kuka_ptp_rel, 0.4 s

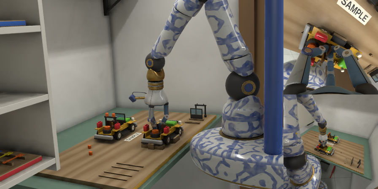R joints -34 13 -35 134 10 34 83, 387 5 76, 4 -3 -100, -2 -100 3, 0, tips 0 -14 145, 4 2 146, -6 2 145. Torso joints 485. Base. Camera -203 1212 471, 46 -86 -20, -89 -46 -6

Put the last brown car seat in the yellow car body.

PTP_REL {A1 0.34, A2 0.51, A3 0.30, A4 0.12, A5 0.56, A6 -0.53, A7 -0.51}
GRIP(0.0)
SET_thumb({thumb_x 0.0, thumb_y -24.6, thumb_z 13.5})
SET_index({index_x 31.6, index_y 17.0, index_z 28.8})
SET_middle({middle_x -30.0, middle_y 15.8, middle_z 26.7})
